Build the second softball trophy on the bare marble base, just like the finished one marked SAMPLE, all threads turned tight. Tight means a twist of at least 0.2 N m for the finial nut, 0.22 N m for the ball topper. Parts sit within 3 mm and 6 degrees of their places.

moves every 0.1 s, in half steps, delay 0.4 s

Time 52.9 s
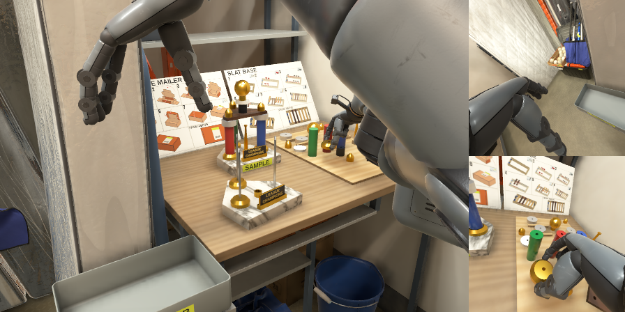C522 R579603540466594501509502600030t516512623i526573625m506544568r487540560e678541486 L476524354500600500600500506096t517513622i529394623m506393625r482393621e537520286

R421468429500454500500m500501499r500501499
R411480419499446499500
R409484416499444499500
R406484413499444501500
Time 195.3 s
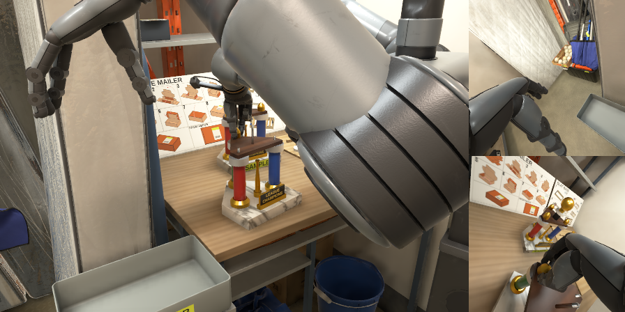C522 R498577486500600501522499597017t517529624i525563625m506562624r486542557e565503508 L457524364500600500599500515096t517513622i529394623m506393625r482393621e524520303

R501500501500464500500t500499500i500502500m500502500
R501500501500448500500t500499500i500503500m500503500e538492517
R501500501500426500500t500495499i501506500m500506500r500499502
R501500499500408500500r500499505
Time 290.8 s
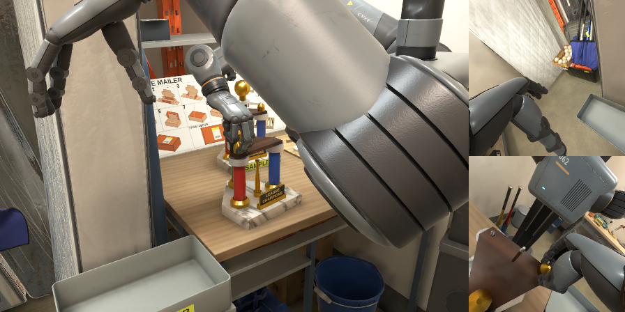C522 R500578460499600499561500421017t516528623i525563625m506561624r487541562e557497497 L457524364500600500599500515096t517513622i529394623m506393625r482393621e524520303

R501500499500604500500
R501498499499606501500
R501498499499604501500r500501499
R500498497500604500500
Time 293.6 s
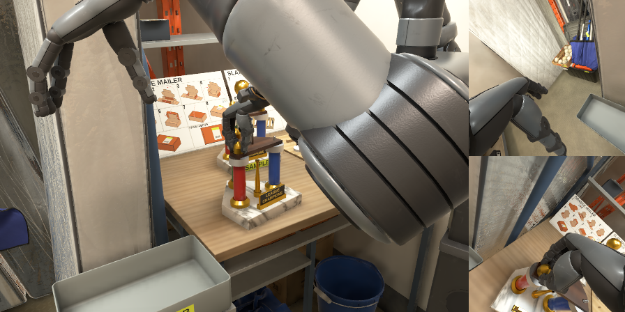C522 R499577459499600500439499579016t514529623i525561625m506561625r486542556e578464453 L457524364500600500599500515096t517513622i529394623m506393625r482393621e524520303

R500500497499554499500
R502498496499534499500
R502498496500514500500t510533486i499484494m500481491
hold
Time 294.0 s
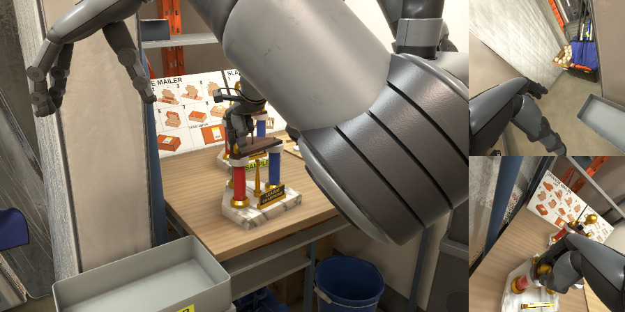C522 R499577459499600500477500597015t515529623i525561625m506561625r486543556e569468462 L457524364500600500599500515096t517513622i529394623m506393625r482393621e524520303

hold
Rt507525491i499488496m500485493
Rt502509498i500496499m500495498
Rt500499500i500501500m500501500
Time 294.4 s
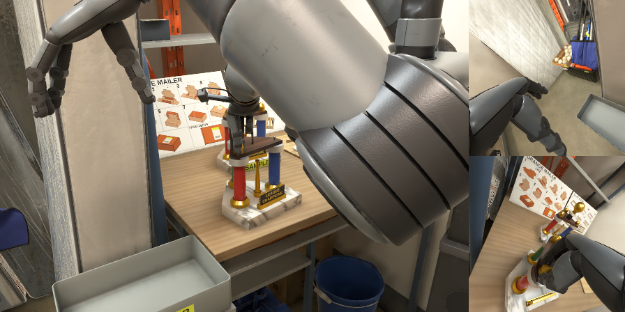C522 R499577459499600500496500600015t516530623i525560625m506562625r486543556e564472463 L457524364500600500599500515096t517513622i529394623m506393625r482393621e524520303

Rt500499500i500501500m500501500
R504500499t500498500i500501500m500501500
Rt500498500i500501500m500501500
Rt500495500i501505499m500505499r500499502
Rt500491500i501512499m500511499r500499505
Rt500493500i501512499m500509499r500499505
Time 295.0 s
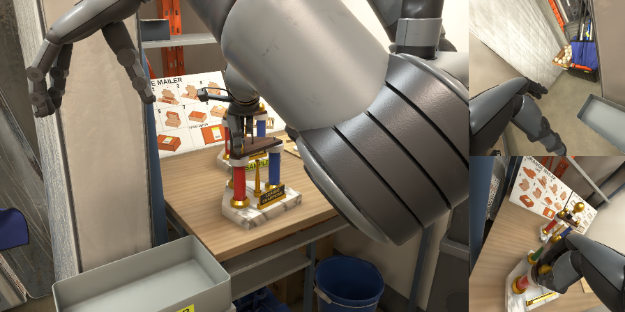C522 R499577459499600500496500600019t517528623i525563625m506565626r486543556e564472463 L457524364500600500599500515096t517513622i529394623m506393625r482393621e524520303

Ri501507499m500505499r500499505
Ri500501500m500500499r500499505
R500500500m500499500r500499504
Rr500499503
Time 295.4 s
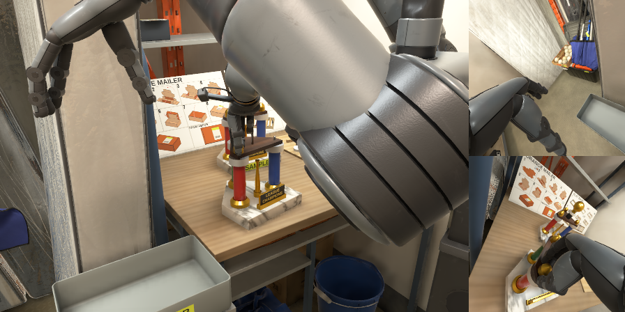C522 R499577459499600500497500600030t517523623i525569625m506570625r487542558e564472463 L457524364500600500599500515096t517513622i529394623m506393625r482393621e524520303

Ri500499500r500499502
R500496500
R500478500
R500454500
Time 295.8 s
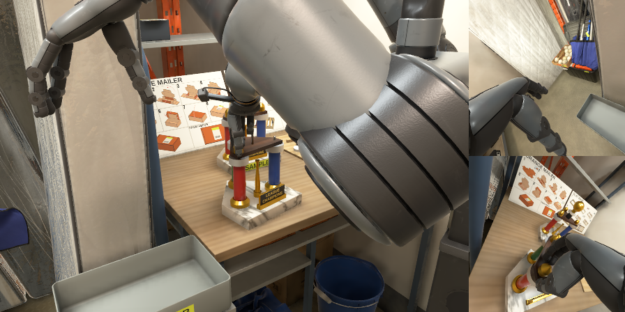C522 R499577459499600500497500600039t516519623i526575624m506575624r487541564e564472463 L457524364500600500599500515096t517513622i529394623m506393625r482393621e524520303

R500428500
R501412501
R501422501e533488524
R501444499e519498529
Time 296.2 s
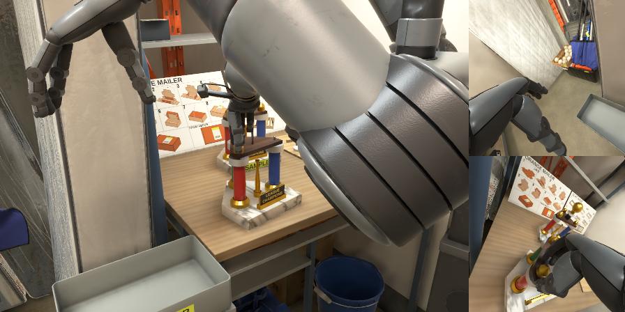C522 R499574459499600500497500600039t516519623i526574624m506574625r487540567e565471463 L457524364500600500599500515096t517513622i529394623m506393625r482393621e524520303

R500472500e505502520
hold
hold
hold
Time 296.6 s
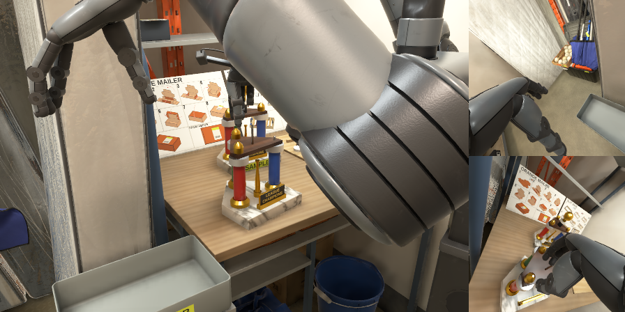C522 R499559459499600500497500600039t516519623i526574624m506574625r487540567e573467467 L457524364500600500599500515096t517513622i529394623m506393625r482393621e524520303

B499500498
B490500488
R500500500 B475501471
R506498497 L506498497 B463502456
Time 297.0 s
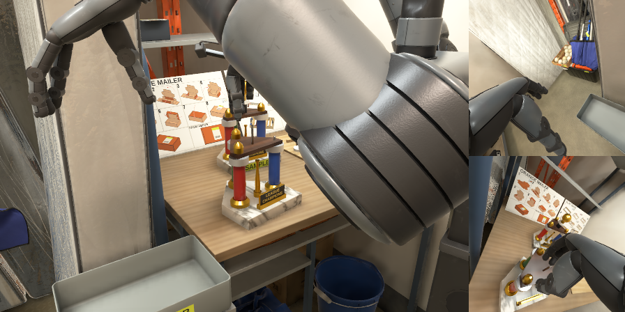C522 R499555459499600500497500600039t516519623i526574624m506574625r487540567e574467470 L457524364500600500599500515096t517513622i529394623m506393625r482393621e524520303

B460502453
L510496496 B467501464
B483500483
L487506504
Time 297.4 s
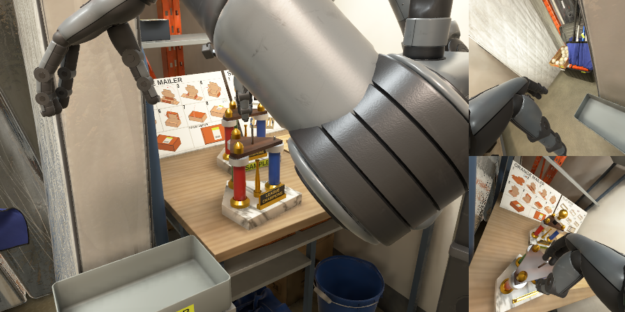C522 R507556460500600499503501600039t516519623i526574624m506574625r487540567e580468467 L459525368501600500600499510096t517513622i529394623m506393625r482393621e524520302

hold
hold
hold
hold
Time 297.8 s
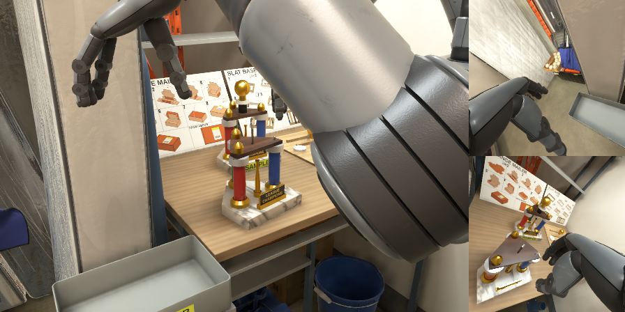C522 R523555457498600500512500599039t516519623i526574624m506574625r487540567e598467458 L468523369499600501600501501096t517513622i529394623m506393625r482393621e523520300

hold
hold
L496502504
hold
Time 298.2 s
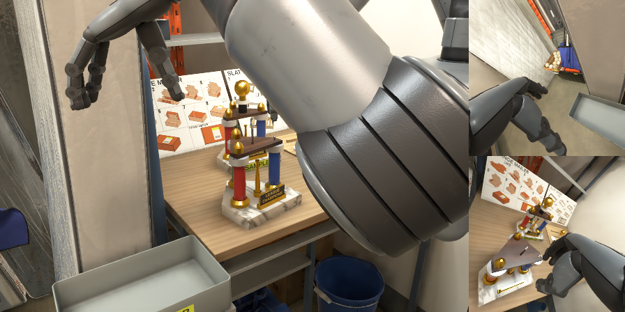C522 R521555458499600500511500599039t516519623i526574624m506574625r487540567e597468458 L466524370500600500600500501096t517513622i529394623m506393625r482393621e523520300

R503500500
R509508516500490500500
R515518537500478500500
R523530566500462500500
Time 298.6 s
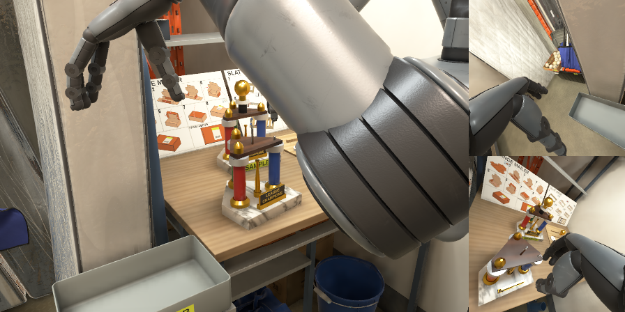C522 R521556458499600500511500599039t516519623i526574624m506574625r487540567e597467458 L466524370500600500600500501096t517513622i529394623m506393625r482393621e523520300

R532542590500450500500
R540550602500442500500
R543552602501438501500e598546600
R543552599501438501500e613576611
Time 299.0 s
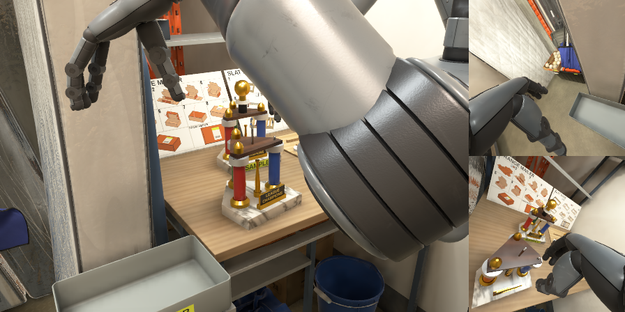C522 R523557462499600500504500600039t516519623i526574624m506574625r487540567e600468461 L466524370500600500600500501096t517513622i529394623m506393625r482393621e523520300

R544554595499438501500e629608610
R550554593500436503500e642630589
R556552593501438501500e641630555
R563550586501438501500e627612516
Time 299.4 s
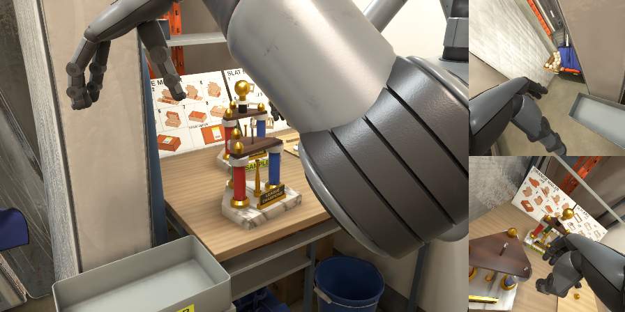C522 R530567483499600501463499593039t516519623i526574624m506574625r487540567e617473479 L466524370500600500600500501096t517513622i529394623m506393625r482393621e523520300

R569550581501440501500e607578489
R567546569501446501500
R561540555501450501500
R560536548501454501500
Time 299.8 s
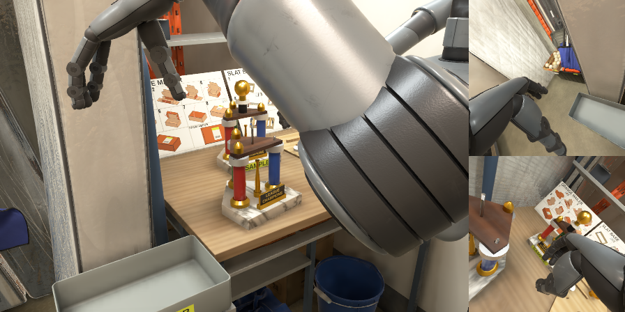C522 R541579503499600501425499566039t516519623i526574624m506574625r487540567e645498498 L466524371500600500600500501096t517513622i529394623m506393625r482393621e523520300

R562536544503456500500e526516487
R565536541501456499500e520518492
R569538537500456497500e511518498
R571538535500452500500e507516502
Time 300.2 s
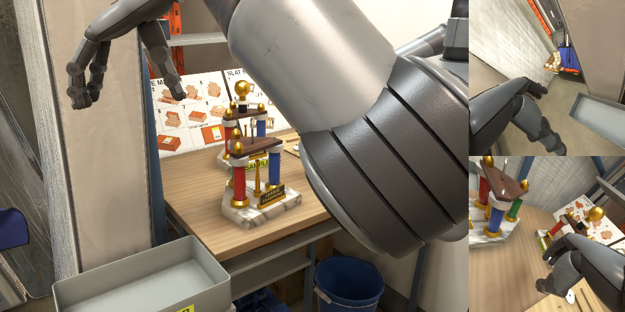C522 R556589518498600500405497530039t516519623i526574624m506574625r487540567e663510494 L466524370500600500600500501096t517513622i529394623m506393625r482393621e523520300

R576540536500450500500
R582542539500446500500
R587544542500442500500
R578540537500450500500
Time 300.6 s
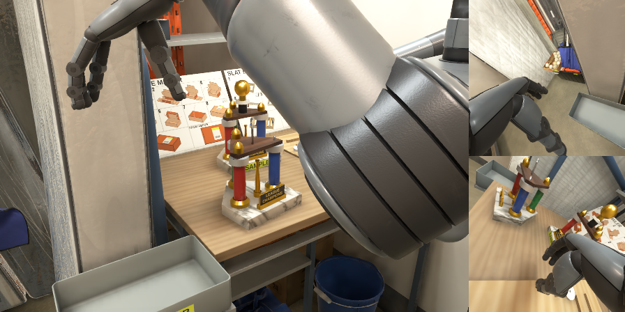C522 R570597528497600501400497499039t516519623i526574624m506574625r487540567e667514492 L466524370500600500600500501096t517513622i529394623m506393625r482393621e523520300

R560530529500462500500
R536518516500476500500
hold
hold
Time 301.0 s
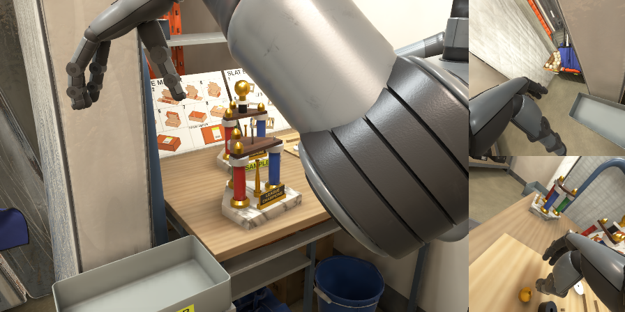C522 R588606536497600500408497461039t516519623i526574624m506574625r487540567e666517495 L466524370500600500600500501096t517513622i529394623m506393625r482393621e523520300

hold
hold
hold
hold
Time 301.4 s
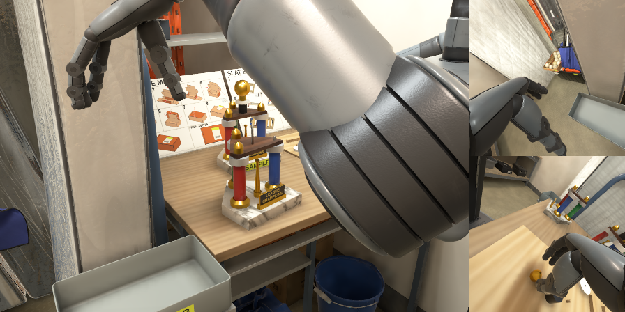C522 R597610540496600499417496444039t516519623i526574624m506574625r487540567e663519498 L466524370500600500600500501096t517513622i529394623m506393625r482393621e523520300

R500502500
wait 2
R500504503
R500520503
R499536501499500499500
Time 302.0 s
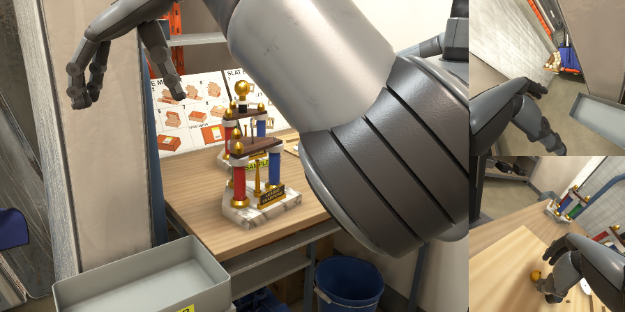C522 R597611540497600500417497444039t516519623i526574624m506574625r487540567e663519498 L466524370500600500600500501096t517513622i529394623m506393625r482393621e523520300

R499542501e478508515
R500538500
R500522500
hold
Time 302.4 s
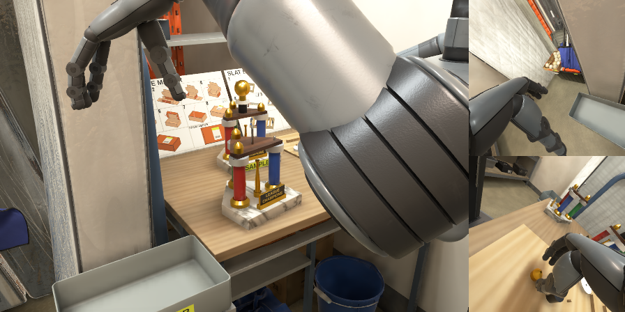C522 R597613540497600500417497444039t516519623i526574624m506574625r487540567e662520498 L466524370500600500600500501096t517513622i529394623m506393625r482393621e523520300

hold
Rt500501500
Rt501502500i500498500m500497500
Rt500505500i500496500m500495500
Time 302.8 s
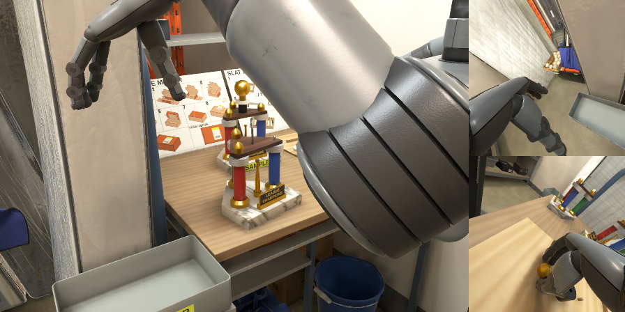C522 R597620540497600499417497444039t516519623i526574624m506574625r487540567e658522501 L466524370500600500600500501096t517513622i529394623m506393625r482393621e523520300

Rm500495500
Ri500496500m500495500
Rt500504500i500496500m500495500
Ri500496500m500495500
